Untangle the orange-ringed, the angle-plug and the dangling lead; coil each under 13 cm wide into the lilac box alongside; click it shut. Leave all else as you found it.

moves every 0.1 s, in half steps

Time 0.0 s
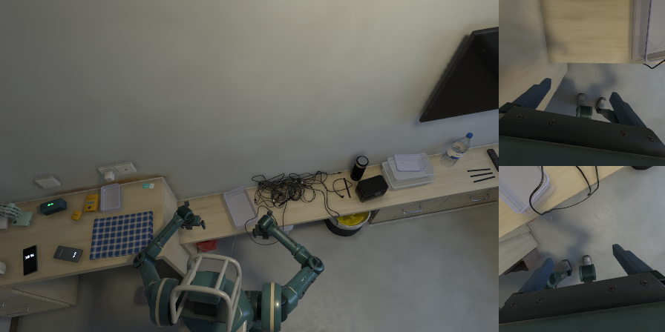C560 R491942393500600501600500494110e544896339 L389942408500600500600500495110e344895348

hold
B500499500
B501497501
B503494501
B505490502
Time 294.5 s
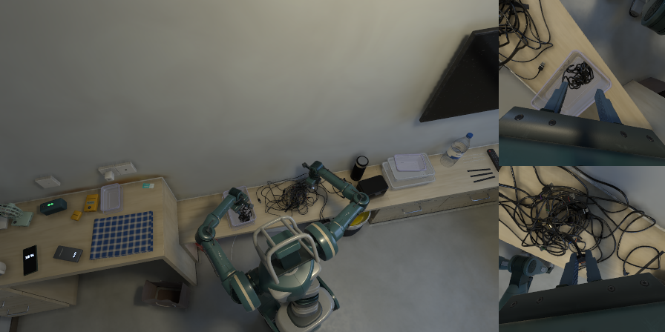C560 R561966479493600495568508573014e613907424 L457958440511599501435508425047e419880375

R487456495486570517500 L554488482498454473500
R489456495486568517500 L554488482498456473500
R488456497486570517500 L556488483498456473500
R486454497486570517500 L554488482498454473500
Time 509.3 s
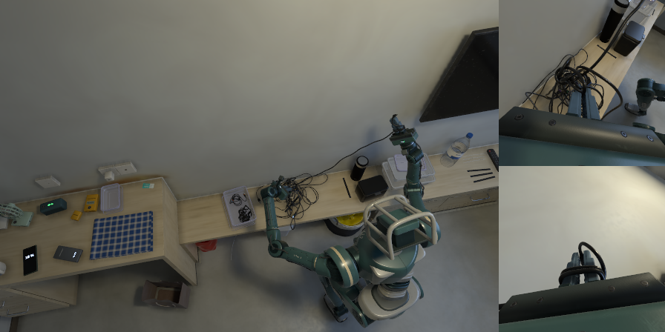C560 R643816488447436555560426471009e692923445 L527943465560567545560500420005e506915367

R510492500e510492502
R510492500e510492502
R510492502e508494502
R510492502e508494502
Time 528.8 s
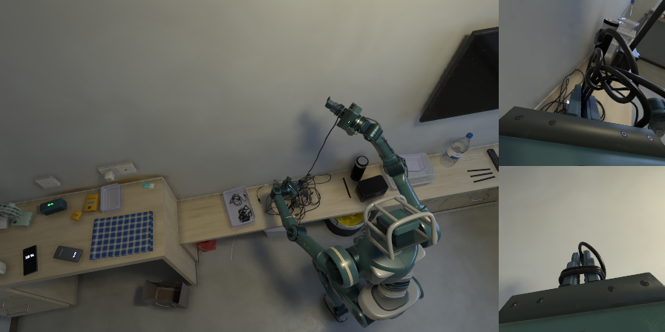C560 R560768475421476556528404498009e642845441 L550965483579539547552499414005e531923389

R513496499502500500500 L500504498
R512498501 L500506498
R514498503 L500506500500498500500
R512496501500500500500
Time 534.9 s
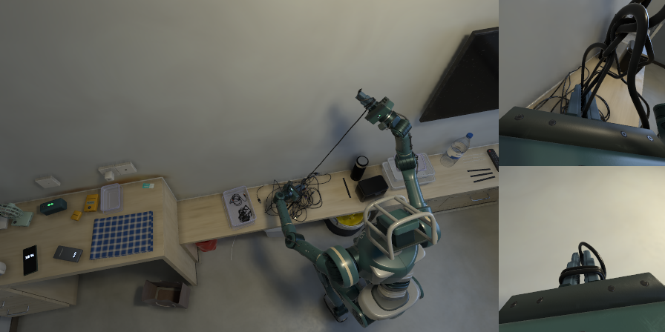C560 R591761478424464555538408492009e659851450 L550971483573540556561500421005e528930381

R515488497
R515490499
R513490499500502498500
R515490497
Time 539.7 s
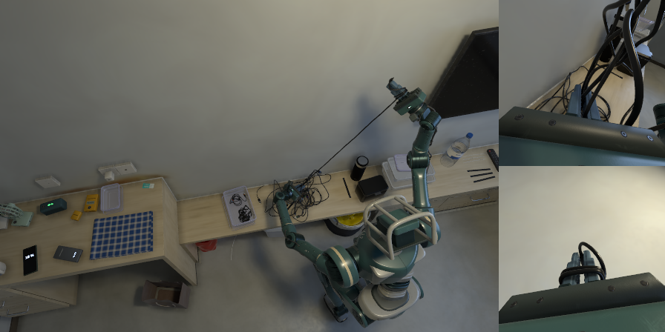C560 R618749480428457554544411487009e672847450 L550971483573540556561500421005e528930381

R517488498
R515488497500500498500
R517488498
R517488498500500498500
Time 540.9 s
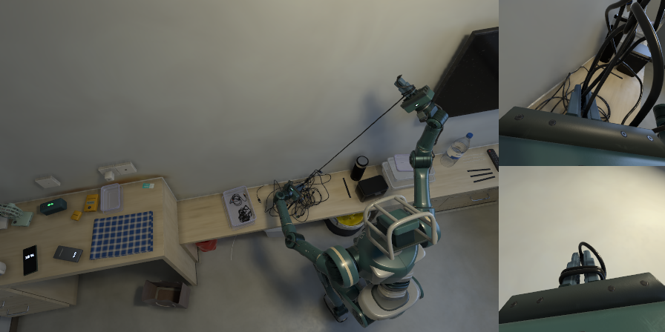C560 R625746480429455554546412486009e675846449 L551970483573540556561500420005e528930381

R511490497
hold
hold
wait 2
R509492498
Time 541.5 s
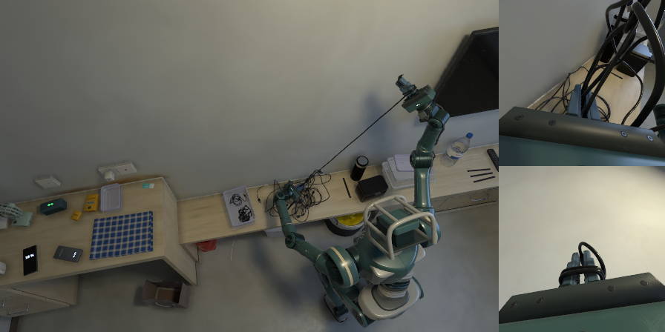C560 R626746480429455554546412486009e675846449 L551970483573540556561500420005e528930381

R513490499
R517490498500500498500
R519490498
R519490498
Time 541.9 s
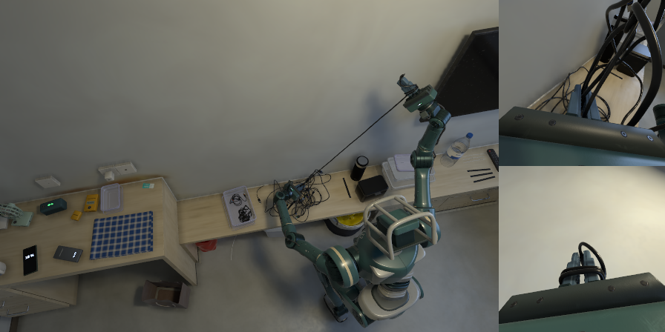C560 R628746481430454554546412486009e676846449 L551970483573539556561500420005e528930381

R519490498500500498500
R519488496
R519488496
R519488496
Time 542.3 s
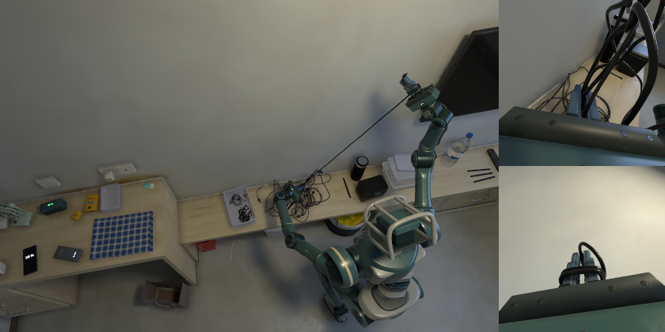C560 R630745481430453554547413486009e677846449 L551970483573539556561500420005e528930381

R519488496
R519488496
R521486497500502498500
R522484495
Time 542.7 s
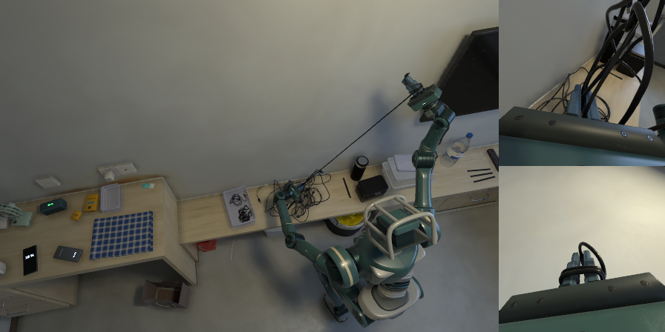C560 R632745481430453554547413486009e678846449 L551970483573539556560501420005e528930381

R522484495
R522486495503500497500
R522486495
R522486495
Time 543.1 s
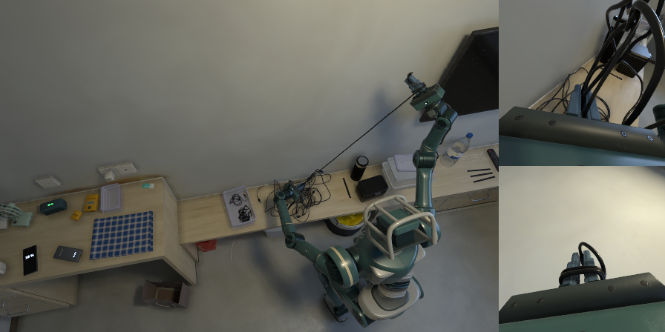C560 R635744481431452554548414484009e679846449 L551969483573539556560501420005e528930381

R522484495
R522484495
R522484495500500498500
R496500499 L500500500500500500500
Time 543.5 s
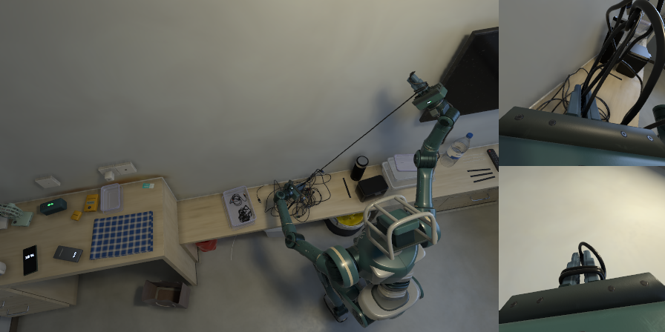C560 R637744481431452554549414485009e680845449 L551969483573539556560501420005e528930381

hold
R494498501499500496500 L496506499
R500496498
hold
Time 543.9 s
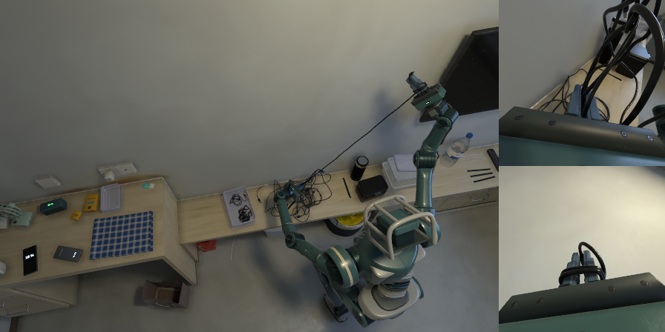C560 R636744481431451554549414484009e679846449 L552968483574539556560501420005e528930382

hold
hold
hold
hold
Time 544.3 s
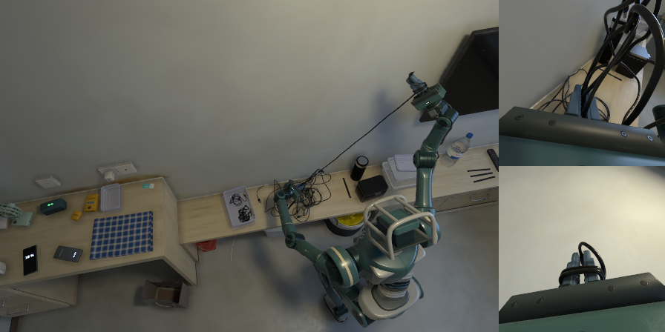C560 R636744481431451554549414484009e679846449 L552968483574539556560501420005e528930382

hold
R472500497496498493500
R442504494493498488500
R422506491493498486500
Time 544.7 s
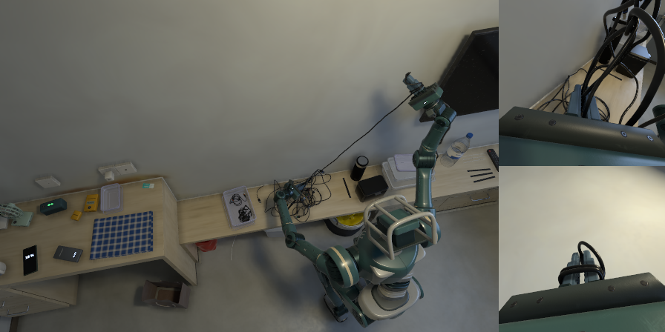C560 R631744481429455555546412486009e677844448 L551969483573539556560501420005e528930382

R423506494494498490500 L498502500500500500540
R425506496496498493500 L500500500500500500540
R426506492496498493500 L500498500500500500537
R426506492496498493500
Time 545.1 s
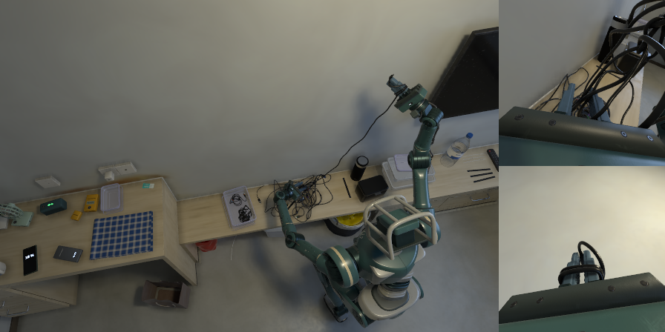C560 R615745480426461555541409490009e669841446 L551969483573539556560501420031e528930381

R428506493496498493500 L497498497
R429506495 L482488488
R430506493497500495500 L467476476
R428506493496500493500 L457468467
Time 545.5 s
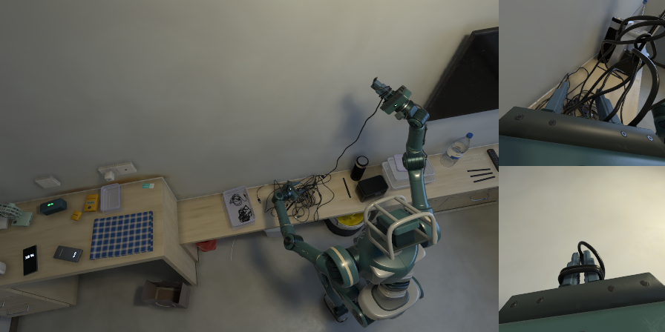C560 R600747478424465556537407493009e662838443 L548967481573539556560501420050e525930378

R428504491496500493500 L459468465
R430504493496498493500 L459468467
R428506493496498493500 L460466468500500500495
R430506493495500495500 L466458469500494500500
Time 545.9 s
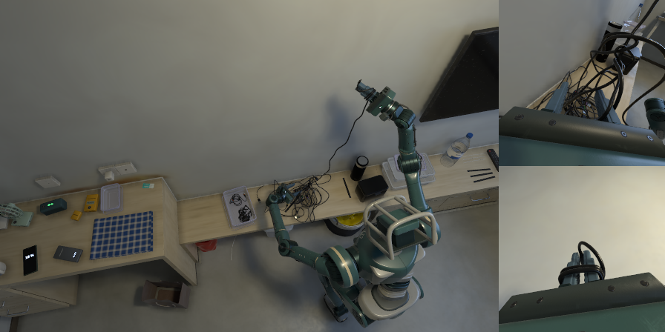C560 R585748477422471556532405496009e653834438 L539960474573539556560501420046e518929371

R430504491497500495500 L476450470498490501500e457488446
R430504493497500495500 L486438474495484503500
R436504493496500493500 L494428476495480503500
R458502494 L498424475495478503500
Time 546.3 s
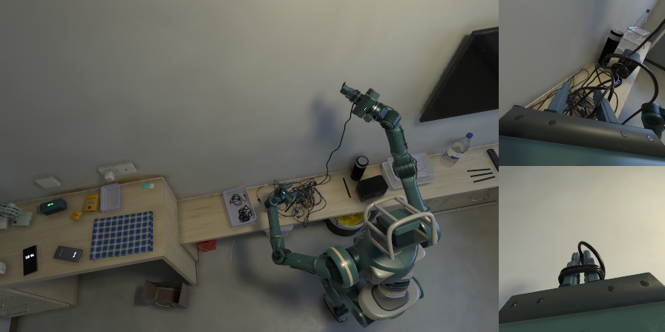C560 R570749476421476557528404499009e645828428 L535948468566542562569500427045e509926359

L498428475495480503500
L500452484498488501500
R501502502 L501480494
hold
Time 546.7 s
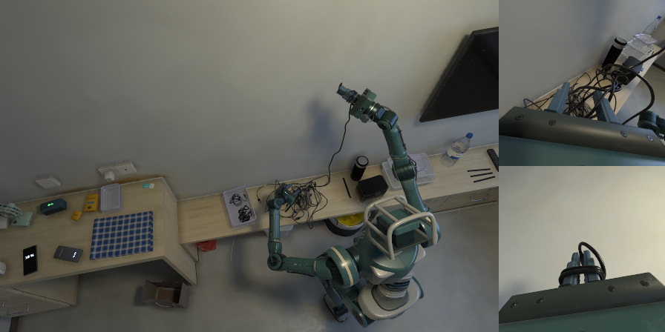C560 R568749475421477557528404499009e644827426 L535938465558545568576500435045e504922352

hold
hold
hold
hold
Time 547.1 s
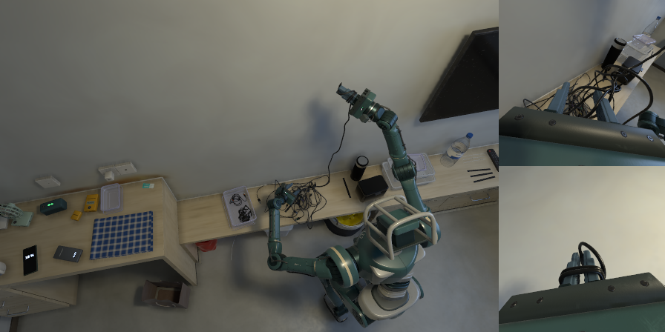C560 R568749476421477557528404499009e644827426 L535938465559545568575500434045e504922353

hold
L502522500492500506485
L504544501485500513500
L506552501482500516500
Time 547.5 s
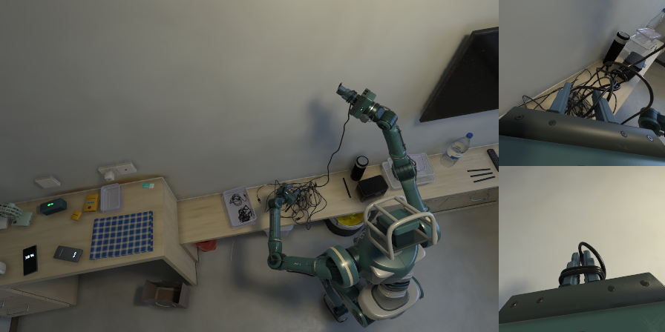C560 R568749476421477557528404499009e644827426 L536943465557551565575500434036e505922354

L504550499482498516500
L499540494484500515500
L494530490485500511500
L483508484492500506500
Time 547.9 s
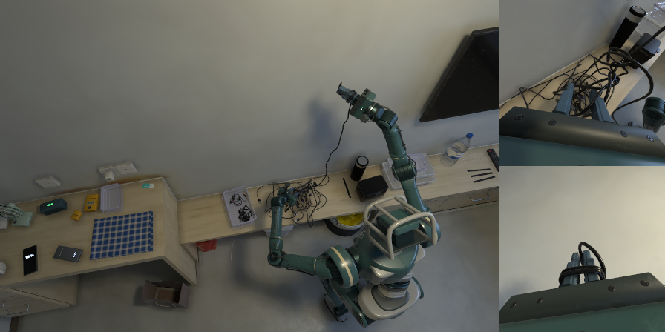C560 R568749476421477557528404499009e644827426 L535951464551563559576500434030e505921357

L477494476e484484480
L470482472
L468480472
L468478470
